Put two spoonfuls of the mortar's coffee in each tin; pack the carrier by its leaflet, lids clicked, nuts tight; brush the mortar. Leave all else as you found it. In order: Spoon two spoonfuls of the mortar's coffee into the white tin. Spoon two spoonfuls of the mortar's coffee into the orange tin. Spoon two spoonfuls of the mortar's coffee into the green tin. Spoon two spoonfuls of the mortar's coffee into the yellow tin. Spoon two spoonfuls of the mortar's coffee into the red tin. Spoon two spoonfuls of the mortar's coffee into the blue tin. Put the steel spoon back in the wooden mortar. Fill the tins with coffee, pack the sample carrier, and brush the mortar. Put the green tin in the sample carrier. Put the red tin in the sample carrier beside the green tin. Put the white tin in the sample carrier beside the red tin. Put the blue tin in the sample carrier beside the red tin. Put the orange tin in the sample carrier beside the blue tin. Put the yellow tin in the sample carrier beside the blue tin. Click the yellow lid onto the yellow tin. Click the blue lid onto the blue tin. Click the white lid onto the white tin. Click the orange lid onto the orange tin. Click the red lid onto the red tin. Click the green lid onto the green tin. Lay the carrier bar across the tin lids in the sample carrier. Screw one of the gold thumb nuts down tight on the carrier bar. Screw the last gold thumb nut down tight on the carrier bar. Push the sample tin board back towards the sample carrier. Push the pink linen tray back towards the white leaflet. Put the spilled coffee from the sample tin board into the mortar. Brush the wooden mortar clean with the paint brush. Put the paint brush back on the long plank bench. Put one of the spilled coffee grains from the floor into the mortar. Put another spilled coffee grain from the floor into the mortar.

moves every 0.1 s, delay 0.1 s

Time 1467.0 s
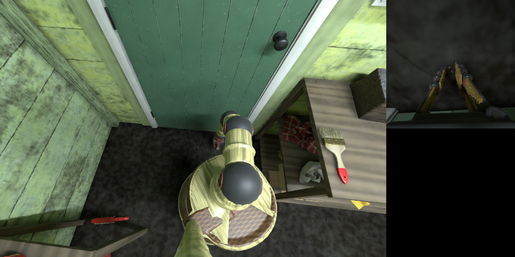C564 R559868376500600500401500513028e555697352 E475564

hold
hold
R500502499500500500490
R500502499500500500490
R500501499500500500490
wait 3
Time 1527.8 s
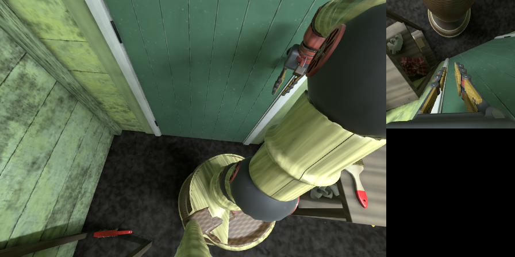C564 R589640358501600499409501541024e545529274 E475564

R448537517501485501500
R448540513501486502500
R449541511501487502500
R450542508501487501500
R449542505501486501500
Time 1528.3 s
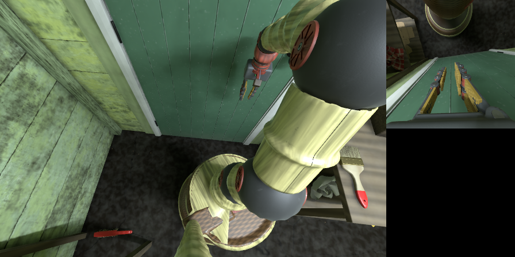C564 R562662366501600499401501517024e544532285 E475564

R448541502501486502500
R447539500501486502500
R446539497501486501500
R446540495501486501500
R448540492501486502500
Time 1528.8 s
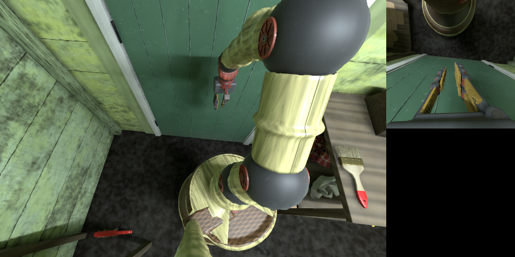C564 R536682367501600499400501493024e539537296 E475564

R449540490501486502500
R449541487501486502500
R450542484501486502500
R452542482500486502500
R453542480500486502500
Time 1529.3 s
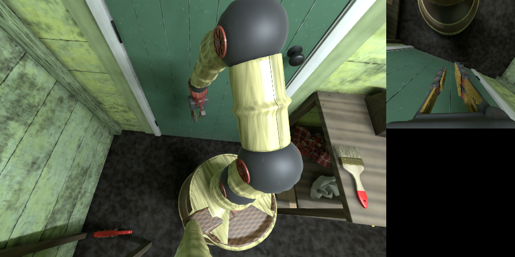C564 R509705361501600500405501468024e526547310 E475564

R455543478501487502500
R456544476501487501500
R459545474500487501500
R460545473500487502500
R462546472500487502500
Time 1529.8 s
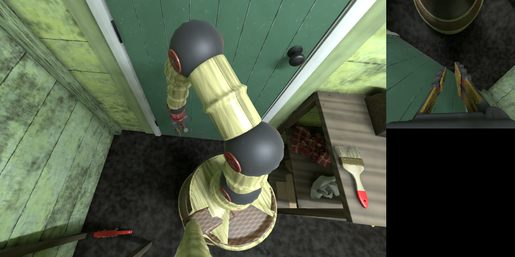C564 R483732348502600500417501444024e500566319 E475564

R465547470500488502500
R467548469500488502500
R468549470500488502500
R469550471500489501500
R469551472500489501500
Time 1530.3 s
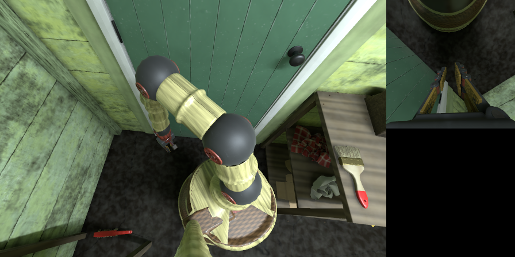C564 R465759333501600500432501427024e477589318 E475564

R469552474500490502500
R470554476500491502500
R470555479500491501500
R469555483500492501500
R469556488501493502500
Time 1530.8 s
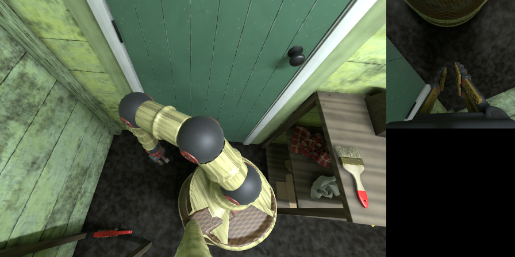C564 R448788320501600499446500416024e459618312 E475564

R470557492501495502500
R473558499500497501500
R474559505
R476559509
R478559511
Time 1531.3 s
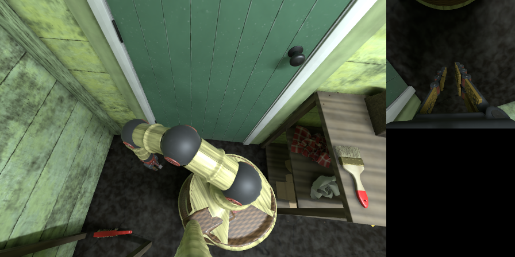C564 R435817319501600499452500413024e454645309 E475564

R481555510
R485550507
R491536504501499502500
R497522502
R498509501
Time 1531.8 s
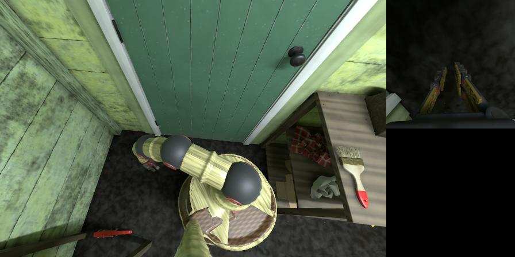C564 R426846324501600499452500412024e457679307 E475564

hold
hold
hold
hold
hold
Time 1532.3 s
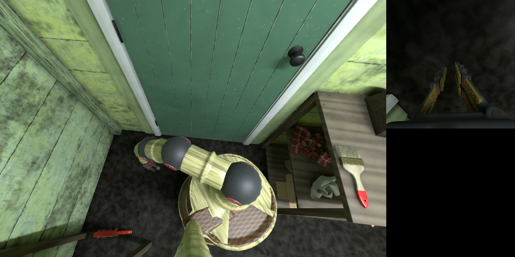C564 R425848324500600500452500412024e458680307 E475564

R502499500
hold
R502498500
hold
hold
hold
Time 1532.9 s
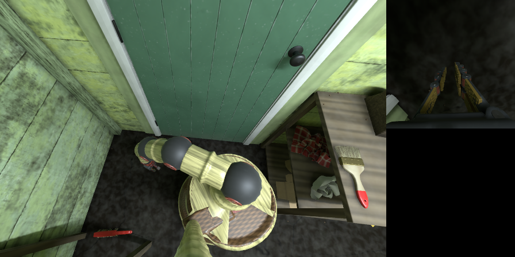C564 R426848324500600500452500412024e458680307 E475564

B502501500
B506503500
B511507500
B518511499
B524514499
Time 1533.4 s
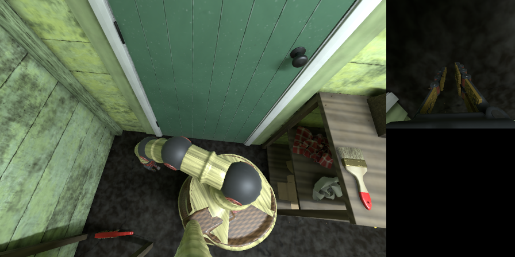C564 R425848325500600500452500412024e458680307 E475564

B529516499
B533519499
B538522499
B541524499
B544525499
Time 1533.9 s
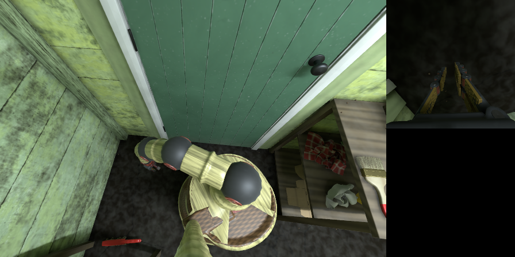C564 R426848324500600500452500412024e458680307 E475564

B545526499
B546527499
B546527498
B545526498
B543525499
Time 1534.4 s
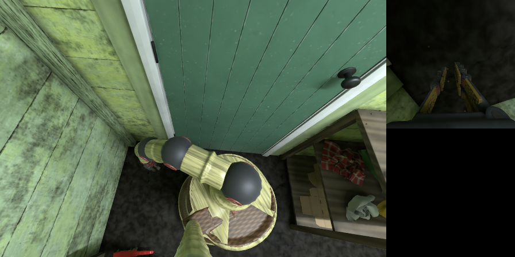C564 R426848324500600500452500412024e458680307 E475564

B540523499
B537521499
B533519499
B528516499
B522513499
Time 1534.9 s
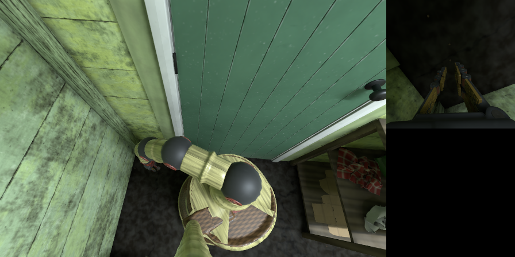C564 R426848324500600500452500412024e458680307 E475564

B516510500
B510506500
hold
hold
hold
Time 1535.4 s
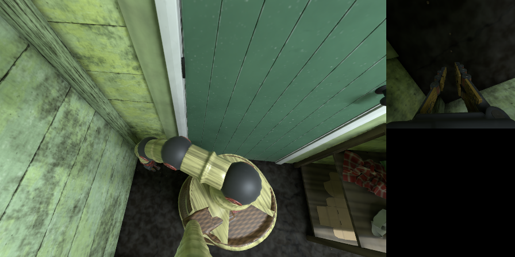C564 R426848324500600500452500412024e458680307 E475564

hold
hold
R504506497
R509515494
R517531489
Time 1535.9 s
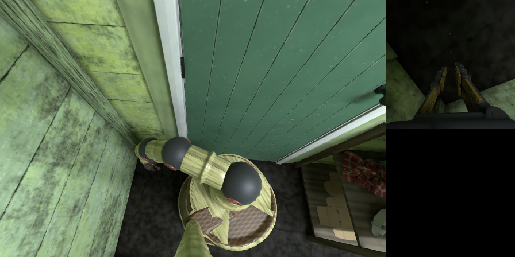C564 R428851323500600500452500412024e459683306 E475564

R519540487
R516535489
R505522496
R499512500
R501508499
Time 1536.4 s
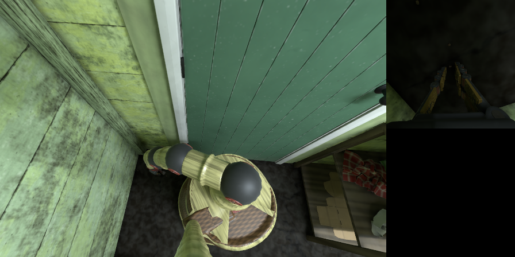C564 R433868319500600500452500412024e466700302 E475564

R501503500
hold
hold
R500502500500500500490
R500502500500500500490
R500502500500500501490
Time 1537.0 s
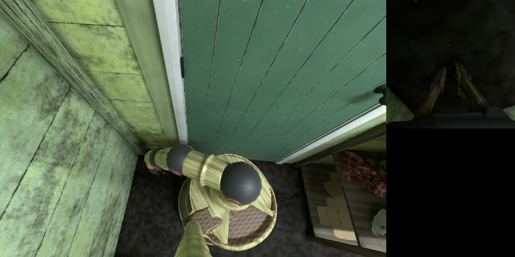C564 R433868319500600500452500412024e466701302 E475564

hold
R500502500500500500500
R500501499500500500491
R501501499500500501493
hold
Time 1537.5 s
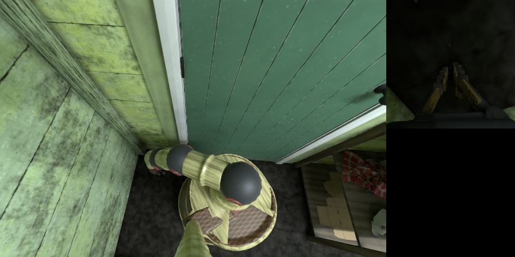C564 R433868319500600500452500412014e466701302 E475564

R501501499500500500500
hold
R500501499500500500495
R500500500
R500498500
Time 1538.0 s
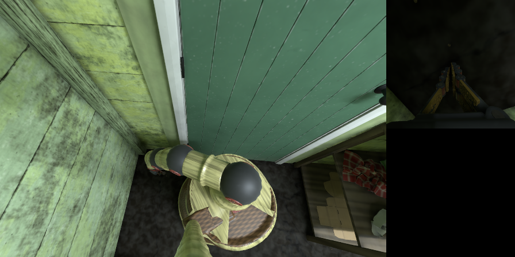C564 R433869319500600500452500412003e466701302 E475564

hold
hold
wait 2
R500494500
R501488501
R500478501
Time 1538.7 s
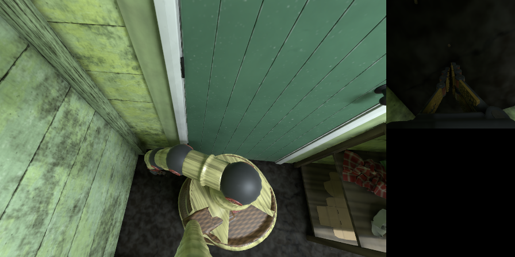C564 R433866319500600500452500412003e465699303 E475564

R503472498
R508474495
R516481491
R516490491
R511496494
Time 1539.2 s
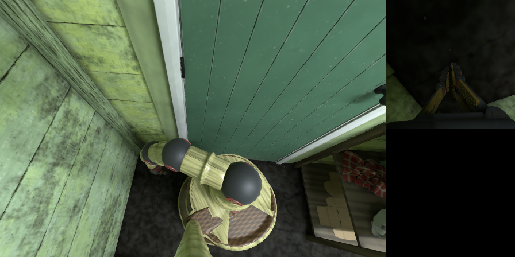C564 R438856316500600500452500412003e460685305 E475564

R506499497
hold
hold
hold
hold
